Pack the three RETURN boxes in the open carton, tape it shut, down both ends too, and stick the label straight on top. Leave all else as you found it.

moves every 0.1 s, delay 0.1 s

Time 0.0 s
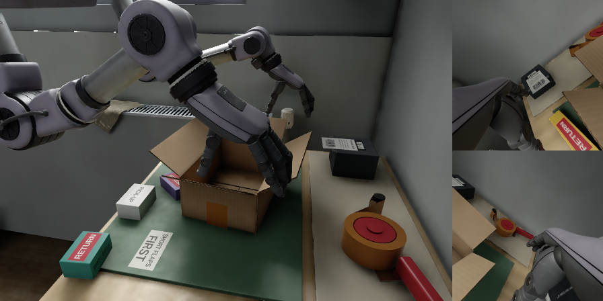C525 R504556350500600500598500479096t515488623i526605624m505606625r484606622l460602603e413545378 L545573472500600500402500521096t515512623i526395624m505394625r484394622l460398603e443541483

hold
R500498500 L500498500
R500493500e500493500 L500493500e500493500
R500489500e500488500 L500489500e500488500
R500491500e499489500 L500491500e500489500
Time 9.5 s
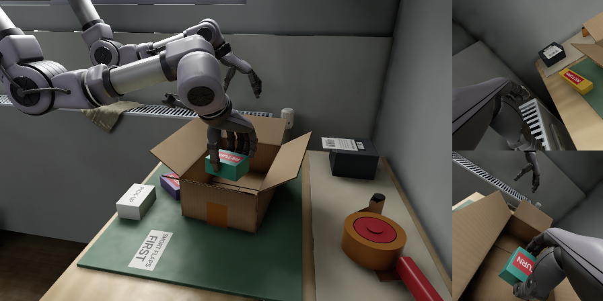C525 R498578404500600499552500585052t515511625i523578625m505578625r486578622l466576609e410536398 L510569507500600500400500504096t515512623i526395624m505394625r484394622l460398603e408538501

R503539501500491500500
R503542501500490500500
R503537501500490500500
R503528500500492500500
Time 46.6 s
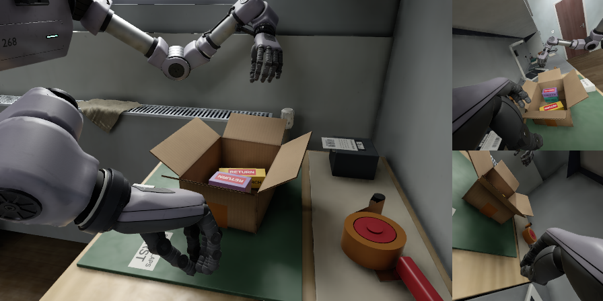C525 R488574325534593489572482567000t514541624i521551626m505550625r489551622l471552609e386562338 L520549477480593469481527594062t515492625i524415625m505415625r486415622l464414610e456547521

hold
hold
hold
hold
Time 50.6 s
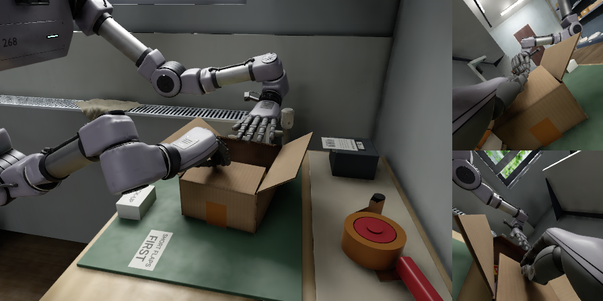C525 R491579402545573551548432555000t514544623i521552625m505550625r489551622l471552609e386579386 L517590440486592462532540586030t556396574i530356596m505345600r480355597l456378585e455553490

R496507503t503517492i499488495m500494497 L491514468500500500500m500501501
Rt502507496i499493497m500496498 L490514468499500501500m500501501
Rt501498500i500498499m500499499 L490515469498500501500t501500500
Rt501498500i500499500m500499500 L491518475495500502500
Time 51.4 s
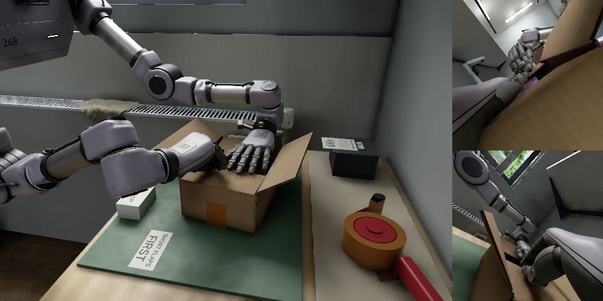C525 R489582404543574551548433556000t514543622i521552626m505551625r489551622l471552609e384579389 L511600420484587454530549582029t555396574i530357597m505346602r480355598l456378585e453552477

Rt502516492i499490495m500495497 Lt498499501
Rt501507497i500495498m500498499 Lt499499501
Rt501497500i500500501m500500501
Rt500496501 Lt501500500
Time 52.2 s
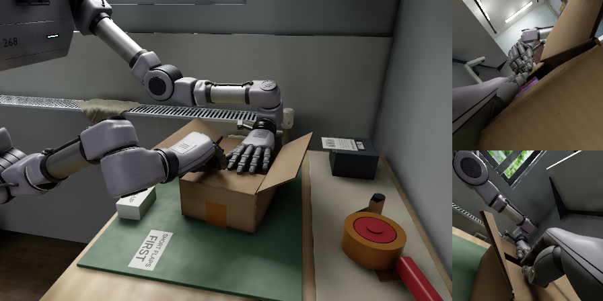C525 R489582404544574551548433556000t514543622i521552626m505551626r489551622l471552609e384579389 L511600420484587454530549582030t556396575i530356596m505346601r480355597l456378585e453553478

Rt501508497i500495498m500497499
R496496500500499497500t500497501i500501500m500499500 Lt502501500
R491486502501498490500t500496501m500499500 Lt502501500i500501502
R484476506502496485500m500500499 Lt502501500
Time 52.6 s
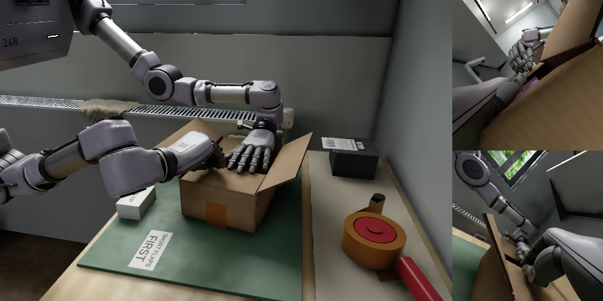C525 R488580405546572552545431556000t513544621i521553626m505551626r489551622l471552609e383580388 L511600419484587453530549582029t555396575i530356596m505346601r480355597l456378585e453553478

R479471509502495484500i500499500 Lt501500500m500501501
R474469512503495484500 Li500500501
R469473515503496484500m500499500 Li500501501
R463481516503496484500 Li500501501
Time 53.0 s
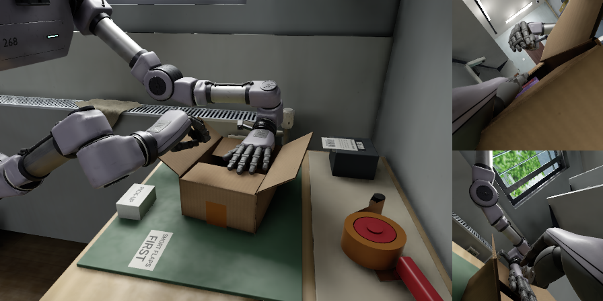C525 R479567409558558557524421556000t514542622i521553626m505552625r489551622l471552609e375581388 L511600419484587453530549582030t556396574i530356597m505347602r480355597l456378585e453553478

R457491517503496484500t500500501i500499500 Lt501500499i500502502
R454503516502497486500 Li500501500
R455516515501498488500t500501500 Lt500500499
R461527513501498491500i500498500 Lt499500500
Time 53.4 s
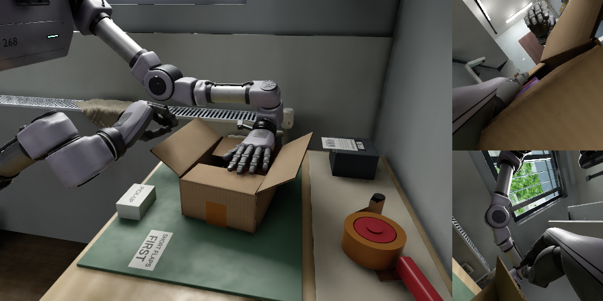C525 R462564417567542561503417555000t514542622i521552626m505551626r489551622l471552609e358582391 L511600419484587453530549581028t557396574i530358599m505347602r480355598l456378585e453553478

R470536511501498494500m500499499 Li500499498
R485530506t499501500i500498499m500498499 Lt499500501i500499498
R505507498501499502500 Lt501501501i500499497
R520489491500500505500 Li500499497
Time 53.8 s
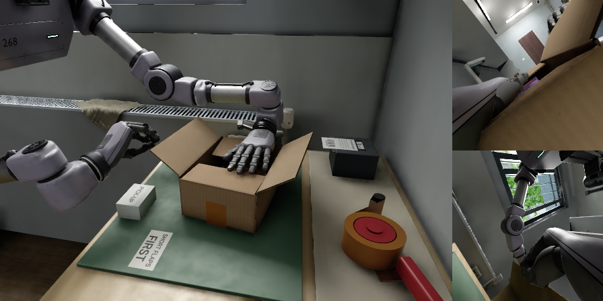C525 R453576421569536562496416554000t513541622i521550625m505551625r489551622l471552609e344580393 L511600420484587453530549582028t555396574i530358599m505347602r480355598l456378585e453553478

R526484488500500506500 Lt499500500i500498496
R526486488500500507500 Lt499499500i500498495
R528488488500501508500i500499500m500496500r500499500l501497500 Lt501500500i500497494
R532494488499501508500m500494499l501496500 Lt501500500i500497494
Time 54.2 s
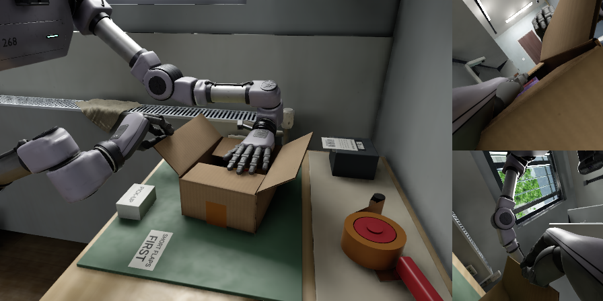C525 R463568417565542563503415553000t512541623i521549625m505555626r489551622l471552610e354582389 L511600420483587454530549582029t556396575i530356596m505347602r480355597l456378585e453553478

R534501488499501509500 L496506498499500501500t499500500i500499499
R534504487499501509500 Li500502503m500500501
R533506486498501510500r500499500 Li500502504
R530511487497502512500t501502500 Li500502503
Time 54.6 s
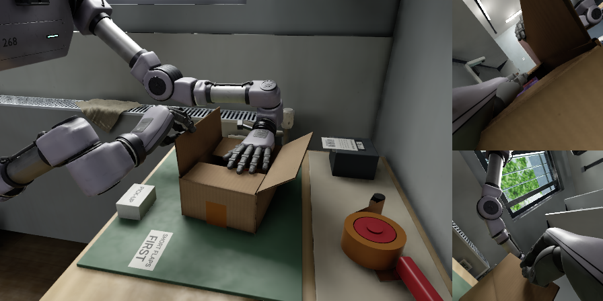C525 R476565411562547563511416553001t512541623i521550626m505566631r489550622l472548610e368582385 L511600419484587454530549582030t555396574i530356595m505345601r480355597l456378585e453553478

R526518488497502514500 L496505498t499499500m500503503
R518519491497501513500t501505499i500495498m500480493r500498499 L498501503502502501500t501500500m500504504
R507515495 L504493513507503499500t500500499i500501502m500503503r500501501
L511486526509503498500i500501502m500501500
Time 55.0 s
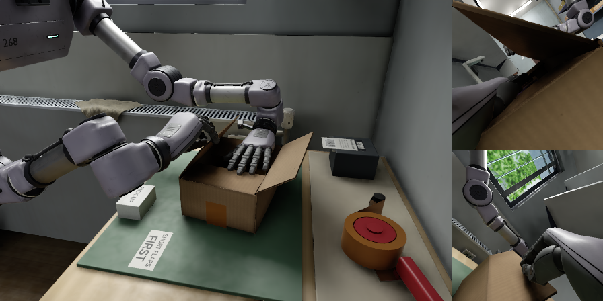C525 R487569406555557561524419554000t516546622i521553626m505567632r489551623l472548609e380580382 L511600420485589456531546583029t555396574i530357596m505347602r480355597l456378585e452554478

Rt499502500 L516485538506501499500i500501501
Rt498501500 L517487543t501500500
Rt500502499 L518490545501499500500i500500499
R497512500498501505500t502504499i499492497 L517491546501497500500i500499499m500499500
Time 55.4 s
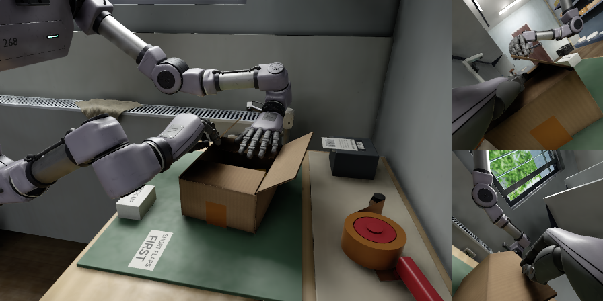C525 R487569406555558561524420555000t514545623i521553626m505561630r489553623l472548609e381580382 L519594436486592463533540586028t555396574i530358598m505347602r480356598l456378585e458549483

R500519498496502510500 L513491545500496501500t500500501
R500526497495503515500 L510490547500495500500
R497528497494504518500t501502500 L509488547500493500500
R494522499494503516500 L507486542500490500500t501500500
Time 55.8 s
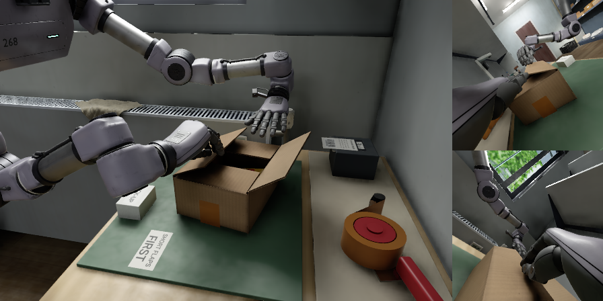C525 R488574405549566557534425557000t514546622i521553626m505557629r489552623l472548609e383579384 L526589454488592463528539587029t556396574i530357597m505346602r480356598l456378585e462545495

L506480535501486500500
R499505500 L503475525502484500500
Rt502501500i500494498m500497498r500502500l499504500 L498473514504484501500t497499500
Rt501502499m500497497 L495472506506484501500t496499500
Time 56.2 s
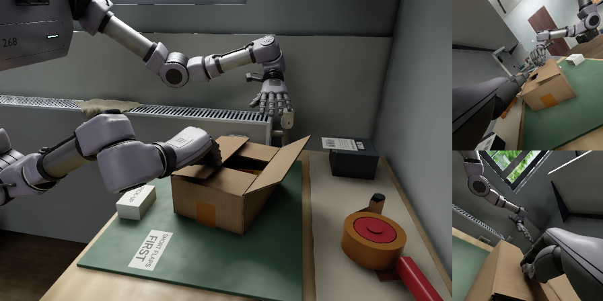C525 R487579404541574553545433559000t514546623i521553626m505551627r489548621l472548609e384579387 L529581469496593463511538592030t557397574i530357597m505346602r480356598l456378585e457550510

Rt502503499 L494471503507484500500t497499500
Rt502505498i499491497m500495497r500500499 L493472502507485500500t501500500
Rt502507497i499490496r500499500 L493472501507485501500t503501500
Rt502508497i499489496m500494497 L494477500506488501500t501500500
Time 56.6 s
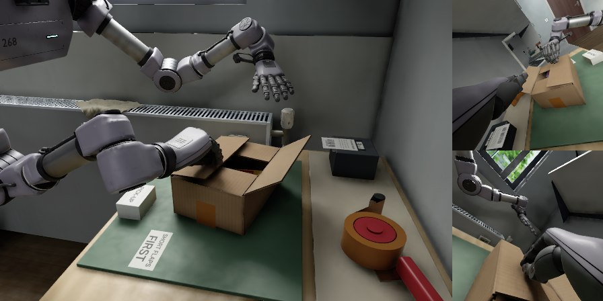C525 R487579404541575553545433559000t514547622i521554626m505552626r489550621l471552609e384579387 L526567472504596474485527595029t555396574i530357597m505346602r480356598l456378585e450556516

Rt502506498m500493497r500501500l501496500 L497489500503494500500
Rt502501500i499492497m500494498r500501500
Lt501501500
hold
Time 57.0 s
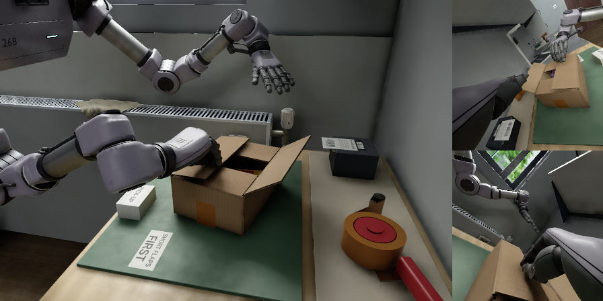C525 R487579404541575552545433559000t514547622i521553626m505552627r489550621l472549610e384579387 L525562472506597478477523595029t556396574i530357597m505346602r480356598l456378585e449557516

Lt500501500
Lt499500500
L499501500t499499500
hold
